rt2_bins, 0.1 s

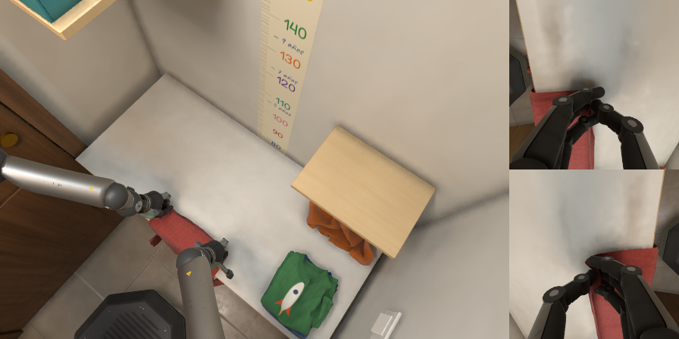R 610 -129 35, 30 0 -95, -95 0 -30, 0, tips 0 -3 142, 23 1 144, 0 13 148, -23 2 144. L 610 131 34, 31 -1 -95, 95 -1 31, 0, tips 0 4 144, 23 6 143, 0 -12 150, -23 5 143. Base. Camera 570 -297 1176, 28 21 -94, 62 -79 1

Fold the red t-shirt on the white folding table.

0 137 128 128 128 126 128 254 128 128 128 128 128 128 128 128 128 128 128 128 137 128 128 129 125 128 255 128 128 128 128 128 128 128 128 128 128 128 128 128 128 128
